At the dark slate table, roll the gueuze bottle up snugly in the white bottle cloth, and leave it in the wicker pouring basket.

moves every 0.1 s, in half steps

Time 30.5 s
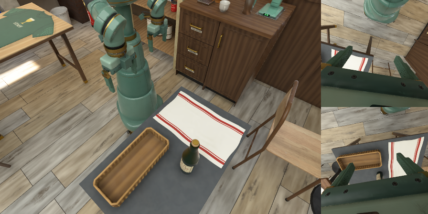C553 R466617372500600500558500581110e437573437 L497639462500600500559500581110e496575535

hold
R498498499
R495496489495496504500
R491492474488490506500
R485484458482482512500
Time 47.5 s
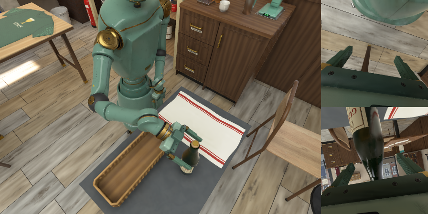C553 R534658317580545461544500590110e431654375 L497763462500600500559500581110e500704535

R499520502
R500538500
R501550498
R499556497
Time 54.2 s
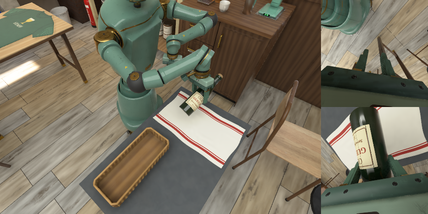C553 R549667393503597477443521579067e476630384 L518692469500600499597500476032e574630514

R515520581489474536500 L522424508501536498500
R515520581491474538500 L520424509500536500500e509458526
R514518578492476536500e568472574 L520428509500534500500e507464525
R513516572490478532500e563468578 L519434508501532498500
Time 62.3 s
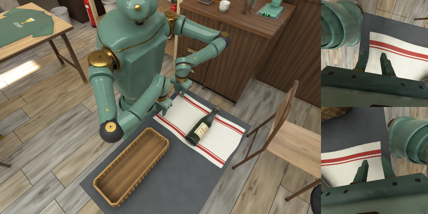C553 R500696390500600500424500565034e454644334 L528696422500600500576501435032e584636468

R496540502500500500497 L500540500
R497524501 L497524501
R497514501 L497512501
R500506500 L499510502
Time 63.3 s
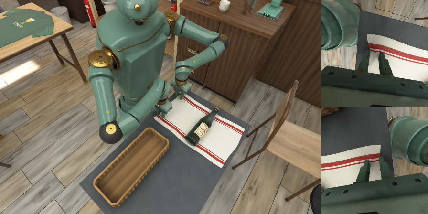C553 R500701390500600500424500565021e453648335 L528700422500600500576500435023e583640468

R512504489500500500490 L512506489500498500490
R510504490500500500490 L511506491500498500490
R507504493500500500490 L509506494500500500490
R506504495498500499490 L507506497500500500494
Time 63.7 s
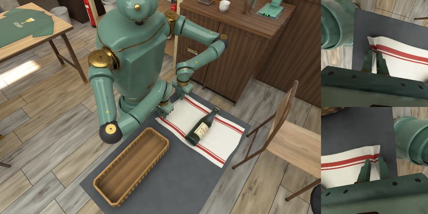C553 R502701388499600500424499565021e453648335 L530700420500600500576500435012e583640469

L506506499500500500494
R501502498500500500494 L503504499
R502494497500500500494 L504494498
R505480496 L505482496
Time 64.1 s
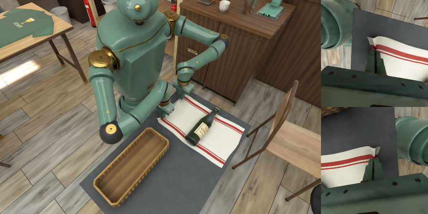C553 R503700387500600500424500565002e453648335 L531699420500600500576500435003e584639469

R508468496 L506470495e503482499
R506466495 L508466496e503480499
R504478498 L505478496e501484498
Le500496500
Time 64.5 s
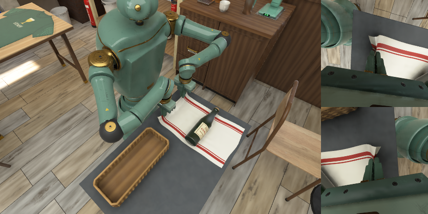C553 R504694387500600500424500565002e454643334 L532694419500600500576500435003e584635469

R500500500
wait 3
L500500500
R500500500
L500500500
R500500500
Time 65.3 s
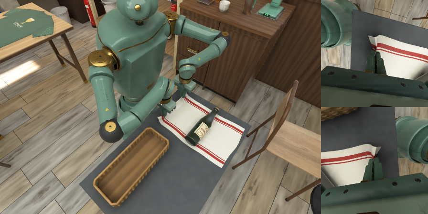C553 R504694386500600500424500565002e454643334 L532694418500600500576500435003e584636469

hold
hold
R507486493 L509484494
R519468484e504484498 L520468485
R535448471 L535450471
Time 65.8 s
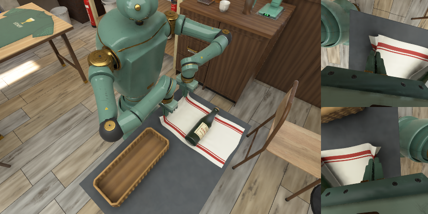C553 R507690384500600500424500565002e455641334 L535689416500600500576500435003e584633469

R548434458 L547436460
R558432450 L558434450
R564438447501500498500 L565438445
R570448441 L570448441
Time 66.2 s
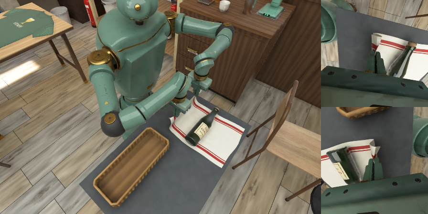C553 R519677374500600500424500565002e459632334 L547676406499600500576501435003e584624468

R572458438e535484512 L572458438e490490476
R576470436e542496517 L576472436
R578484432 L579486435
R578500432 L578500432
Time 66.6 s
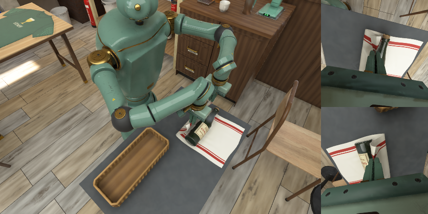C553 R538670357500600501424499565002e468629337 L566669390499600501576501435003e581622462

R577516434 L577516434
R568534440 L570534441
R557548449 L558548450
R542562464 L540562467
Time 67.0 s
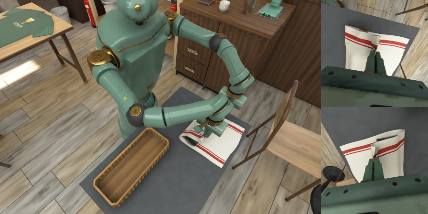C553 R553678345499600501424499565002e480634345 L580678378498600501576502435003e573628450

R526572477 L524570480
R511570491 L506568495
R497562501 L490560508
R489554509 L479556517
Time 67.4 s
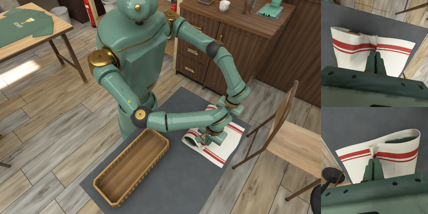C553 R554693344500600500424500565002e482642348 L580692377499600500576501435003e571636449

R483548515 L474550523
R478532518 L469532527
R472514522 L467512531
R466502528 L462502534
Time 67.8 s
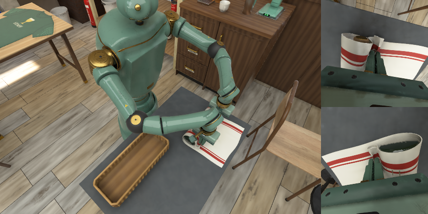C553 R550699348501600500424501565002e477647346 L574698383500600499576500435003e575641455

R457500534 L457500538
R450502541 L452500542
R447502546 L447500546
R444500546 L444500549
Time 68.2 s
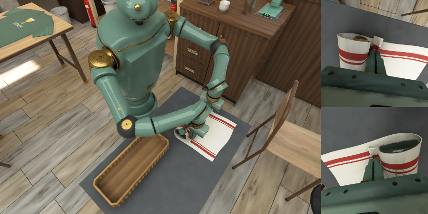C553 R539699357501600500424501565002e469648341 L563698392500600499576499435003e580642462

R445500545 L445500547
R450502541 L452500542
R458502536 L458498536
R464500531e485506494 L465498529
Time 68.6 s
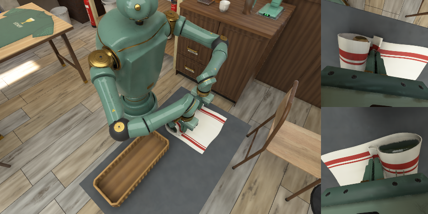C553 R529699366501600500424501565002e462648338 L553698401500600499576499435003e582641467

R471500524 L471500524
R479502517 L480500518
R485500511 L488498511
R496500502 L498498503
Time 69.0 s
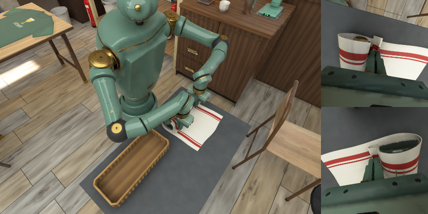C553 R525699369501600500424500565002e459649337 L549698404500600500576500435003e583641468

R506500495499500502512 L505500496500500500512
R512498489 L512500489
R516496487 L515496486
R517492485 L517492485
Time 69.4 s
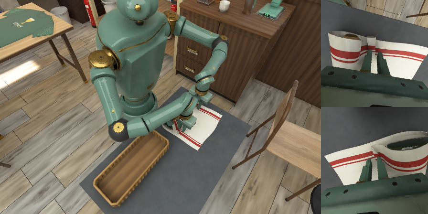C553 R528699366500600500424500565014e461649337 L552698402500600500576500435015e583641468

R517486485 L516488487
R511478491 L511478491
R504466498 L505466496
R501446498 L501446498
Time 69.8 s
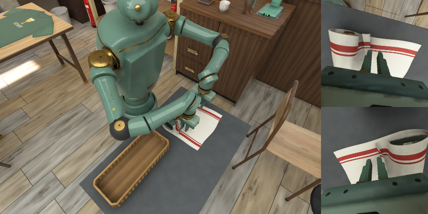C553 R530692365500600500424500565014e463645337 L554692400500600500576500435015e583637467

R502428501500500500506 L504426501
R492426519 L509420511498500503500
R480436540500500500513 L515426527493500507500
R467462562 L519446547488500511500
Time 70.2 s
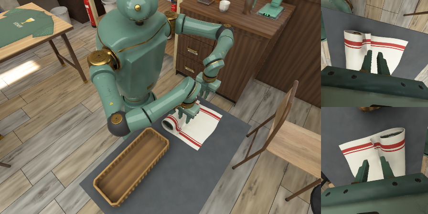C553 R527678370500600499424501565031e464634335 L557675404496600495576500435015e586627471

R456488581502500501510e504488501 L521468561484500513500
R450502590e511496505 L524478568483500515500
R449506591502500501511e519492508 L524480568484500516500
R449504591e526490511 L522482566484500516500
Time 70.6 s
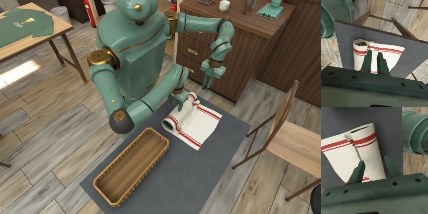C553 R516678389501600500424501565052e466631336 L562670418486597482576499435015e591629493

R451504585500500500504e533490516 L522482564484500516500
R462504566 L518486549488500511500
R475502543 L510490531493500507500
R488500521 L504496515
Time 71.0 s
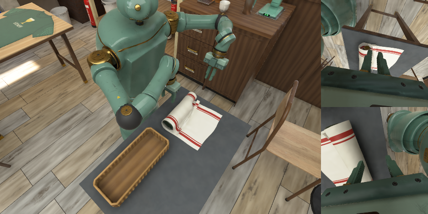C553 R509678402501600499424501565056e472629339 L565667428478594474576500436015e590632511

hold
R499500502
hold
R499504502
R499518502
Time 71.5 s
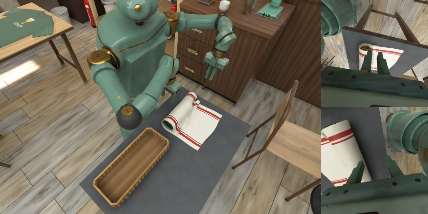C553 R509679402500600500424501565056e473629339 L565668428478594474576500435015e590632512

R500536500500498500500
R499560497
R501576496e487572505
R508564491500500500500e487564505
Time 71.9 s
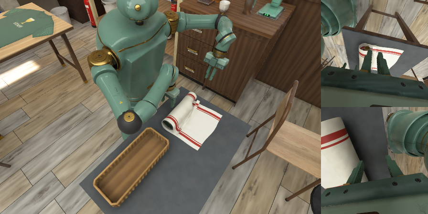C553 R509691401500600500423500564056e471640340 L565668428478594474576500435015e590632512

R515538486500498500500
R520504482
R525476478
R528466478
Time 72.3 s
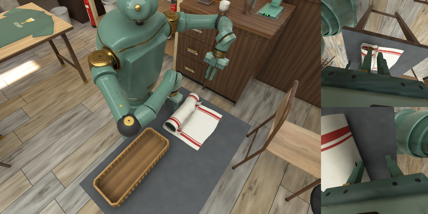C553 R514694398500600500423500563056e470643340 L565668428478594474576500435015e590632512

R528466478
R531468476
R535472471
R541480465
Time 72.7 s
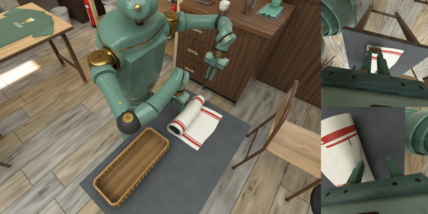C553 R521687392500600500423500563056e471637339 L565668428478594474576500435015e590632512

R546488461e507502505
R548494458e508508506
R548500458e512508508
R551506458e513512509
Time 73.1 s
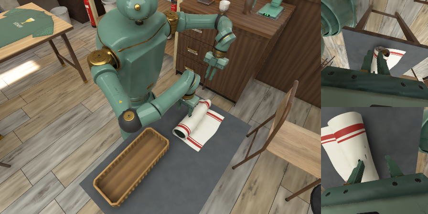C553 R532684383500600499423501564056e473637340 L565668428478594474576500436015e590632512

R548510458
R546512461
R542514464
R537516467
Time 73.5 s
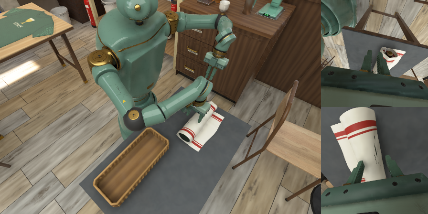C553 R543685374500600499423501563056e477638343 L565668428478594474576500435015e590632512

R531516473
R522510482
R515504489
hold
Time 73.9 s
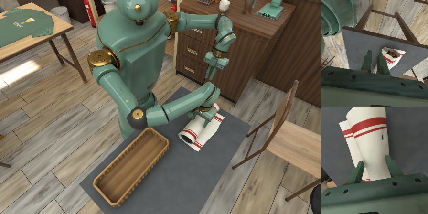C553 R548687369500600500423500563056e480640345 L565668428478594474576500435015e590632512

R503500499
R499490502
R499478502
R495462504
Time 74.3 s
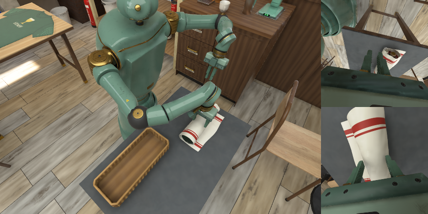C553 R549685369500600500423500564056e480639345 L565668428478594474576500435015e590632512

R489452509498500496512
R467466526494500491500
R445486545489500488510e465496476
R436498551486500485500
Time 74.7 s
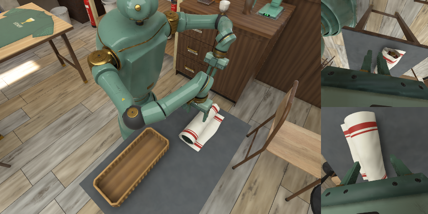C553 R542678375507600495423509563078e476634342 L565668428478594474576500435015e590632512

R437502549487500484504
R451502539491500489500
R467502526495500494500
R485502511
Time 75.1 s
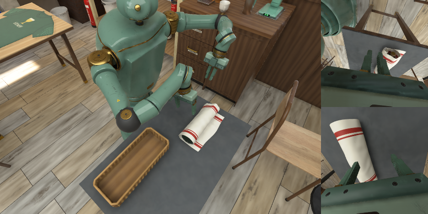C553 R531678383517598487425521562082e471633339 L565668428478594474576500436015e590632512

R495502504
R499500502
hold
R499502502
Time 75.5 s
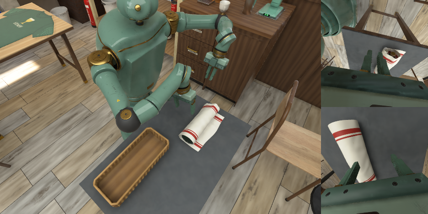C553 R531678383516598487424521562082e471633339 L565668428478594474576500435015e590632512

R499516502500502500500
R502534501
R502558501500504500500e497550508
R503572499e495562511
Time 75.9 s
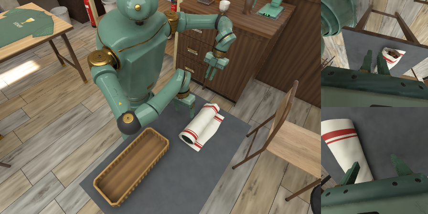C553 R531688384516598487426520564082e471639340 L565668428478594474576500435015e590632512

R513544492
R522508482
R531484473
R536478469
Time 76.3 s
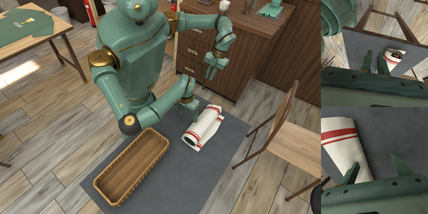C553 R537690379516598487426520564082e471643341 L565668428478594474576500435015e590632512

R538482466
R543488462
R546494459
R547498457500502500500
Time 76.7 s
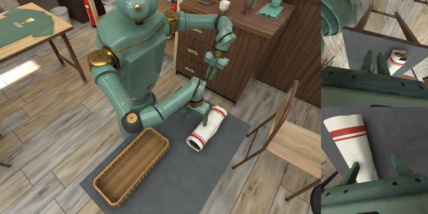C553 R547687370516598486426521564082e474642342 L565668428478594474576500436015e590632512

R547502457
R548506455e522514518
R546512454
R544516457
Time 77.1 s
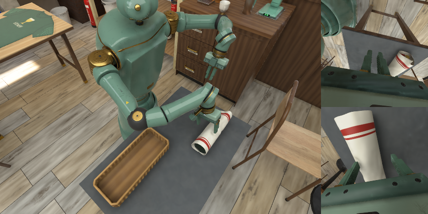C553 R558687360516598486426522564083e479643346 L565668428478594474576500436015e590632512

R542520461
R539520464
R536516469
R531516473
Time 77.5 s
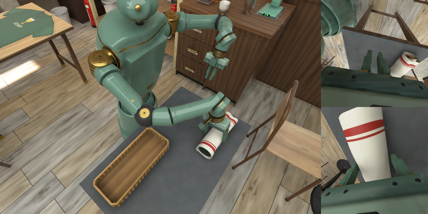C553 R566690353515598486426520564082e485644351 L565668428478594474576500435015e590632512

R529518476
R528518478
R520514482
R512508489
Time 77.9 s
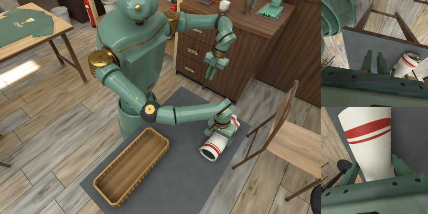C553 R571694348515598486426520564082e490644356 L566668428478594474576500435015e590632512

R506504495
hold
hold
hold
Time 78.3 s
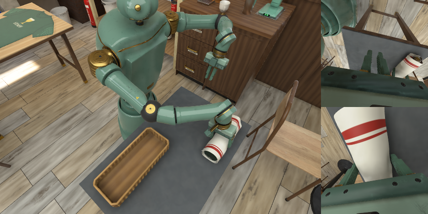C553 R572695348516598486426521564082e491644357 L565668428478594474576500435015e590632512

hold
hold
hold
hold
hold
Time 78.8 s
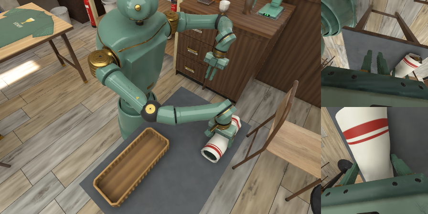C553 R572695348516598486426521564082e491644357 L565668428478594474576500435015e590632512

R499498502500500500490
R499498502500500500490
R500498500500500500490
R500500500500500500490
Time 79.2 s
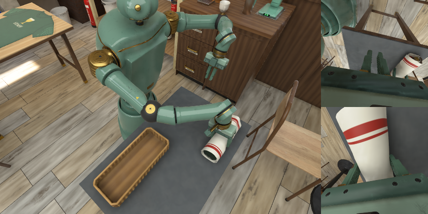C553 R572695348516598486426521564072e491644357 L565668428478594474576500435015e590632512

R499498502500500500490
R499498502500500500490
R500498500500500500490
R500492500500500500490
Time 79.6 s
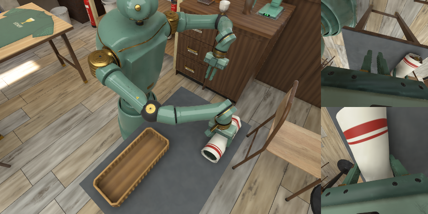C553 R572695348515598486426521564071e491644357 L565668428478594474576500435015e590632512

R500478500
R499454502
R499428502
R499414502
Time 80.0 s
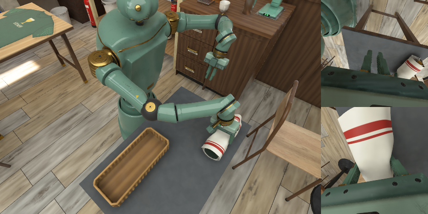C553 R572684348515598486426520564070e491640356 L566668428478594474576500435015e590632512

R498408503
R498424503
R499448502
R497472501
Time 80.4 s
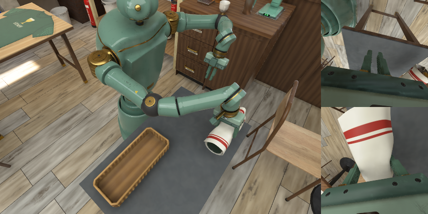C553 R572671348515598486426521564070e493632356 L566668428478594474576500436015e590632512

R499484502
hold
hold
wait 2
R485494497
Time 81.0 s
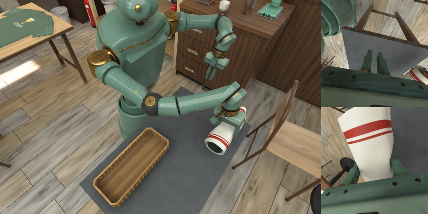C553 R573671348515598486426521564070e493632356 L566668428478594474576500435015e590632512

R468494493
R444494483502500501500
R421492477505498503500
R406494471504498505500
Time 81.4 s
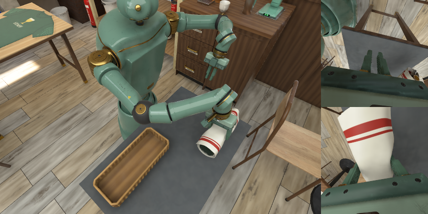C553 R561671344515598488426519564070e482634346 L566668428478594474576500435015e590632512

R397494470504500505500
R395494469505500506500
R394494471504500508500
R396496472503500507500
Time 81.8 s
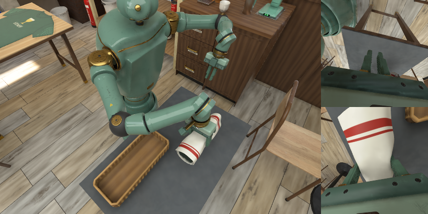C553 R539671337511599491425514565070e462635335 L566668428478594474576500435015e590632512

R397496470504498505500
R395494469505498506500
R395494469505500506500
R397494470503500507500
